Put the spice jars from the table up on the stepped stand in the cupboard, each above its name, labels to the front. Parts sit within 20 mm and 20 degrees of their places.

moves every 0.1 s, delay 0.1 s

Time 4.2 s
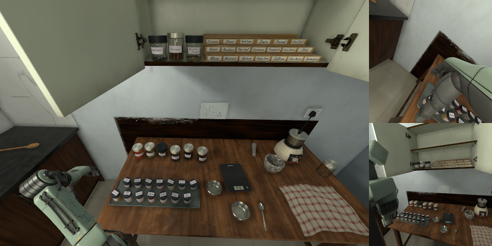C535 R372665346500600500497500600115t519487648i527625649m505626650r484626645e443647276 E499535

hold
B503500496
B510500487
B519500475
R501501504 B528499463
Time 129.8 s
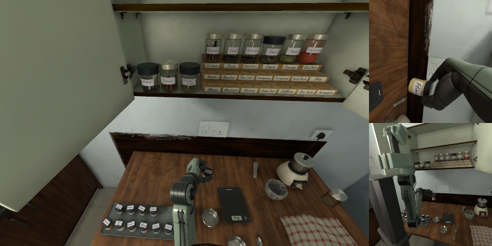C538 R531657352577558528466500594026t520524649i520585650m508554576r486551568e505671240 E524538

R538464509500498499500
R538464508500498500500
R538464507500498500500
R537463506500498499500
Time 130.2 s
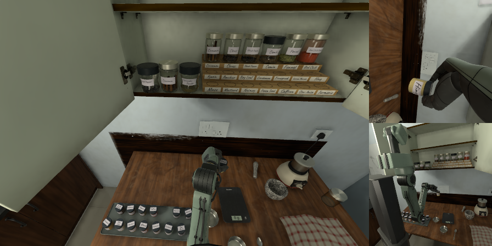C538 R548641356576558531462500592026t520524649i520585650m508554576r486551568e509670257 E524538

R536461505500498499500
R535460504500498500500
R535460502500497500500
R535460502500497500500
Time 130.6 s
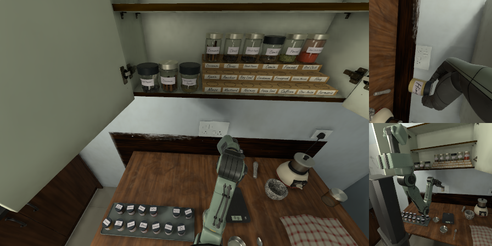C538 R564624358575557534458500591026t520524649i520585650m508554576r486551568e521663277 E524538

R535460502500497500500
R535460501501497500500
R534460501501497500500
R533459501501497500500
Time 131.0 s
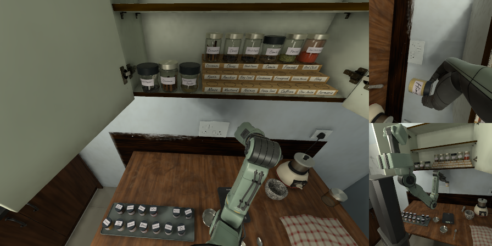C538 R580606359573557538454500589026t520524649i520585650m508554576r486551568e540651291 E524538

R534458501501497500500
R534459501501497500500
R533459501501497499500
R532458501501497499500
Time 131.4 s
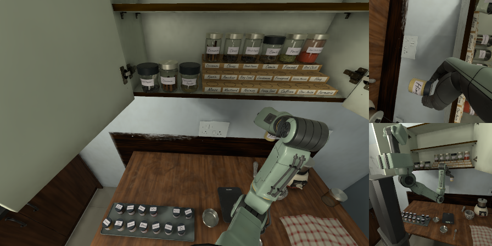C538 R594588360571557542449499586026t520524649i520585650m508554576r486551568e559636297 E524538

R531457502502498500500
R530456502501498500500
R528456503500498499500
R526457505500498499500
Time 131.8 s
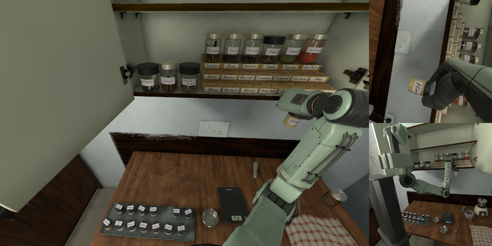C538 R608570361569556546446498584026t520524649i520585650m508554576r486551568e574617299 E524538

R524459506500499500500
R519465507499499500500
R515473507
R510482506
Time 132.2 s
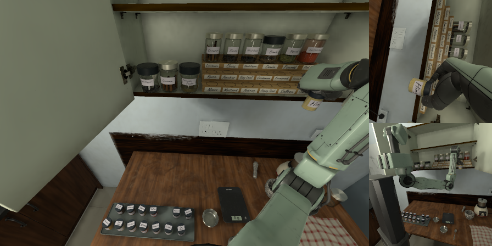C538 R619552364568557546444499583026t520524649i520585650m508554576r486551568e583598301 E524538

hold
hold
R500499501
R505491504500499499500
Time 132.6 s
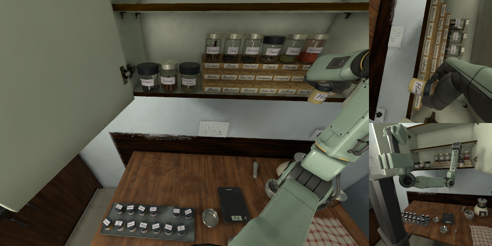C538 R622548365568557546444500583026t520524649i520585650m508554576r486551568e584593301 E524538

R511483509
R516477516
R519475523501499500500
R522476530
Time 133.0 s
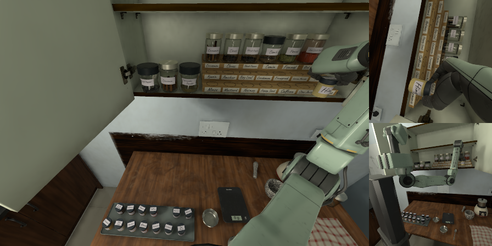C538 R626541370568557547443500582026t520524649i520585650m508554576r486551568e585586302 E524538

R523479534502499499500
R522483537502499498500
R521487538502499498500
R518492536
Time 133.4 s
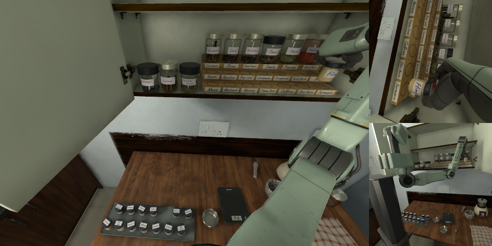C538 R636532384567556549442499581026t520524649i520585650m508554576r486551568e584570306 E524538

R515495532
R512498528
R509500523500499500500
R507505519499499500500
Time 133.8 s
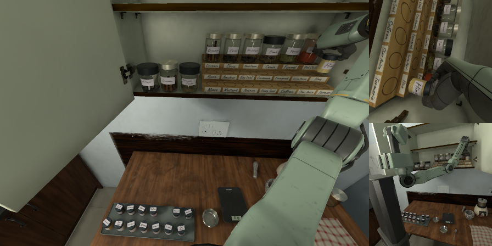C538 R643530398567556549441499581026t520524649i520585650m508554576r486551568e581557308 E524538

R505508515499500500500
R503511510
R501511505500500500500
R500508502
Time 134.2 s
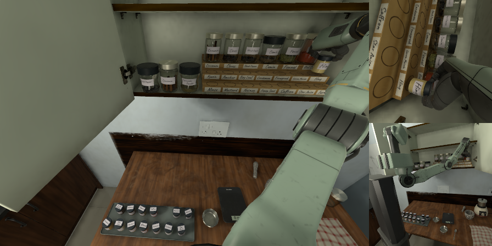C538 R645533405566557549441500580026t520524649i520585650m508554576r486551568e579550309 E524538

R500502500
hold
hold
hold
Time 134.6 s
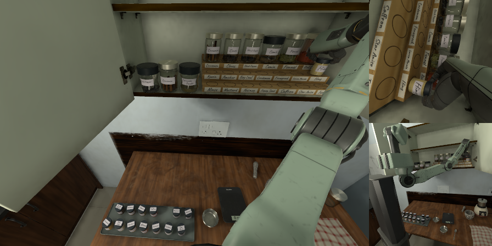C538 R646535406566557549441500580026t520524649i520585650m508554576r486551568e579552309 E524538

hold
Rt501509498i501491498
Rt500499500i500499500
Ri500501500
hold
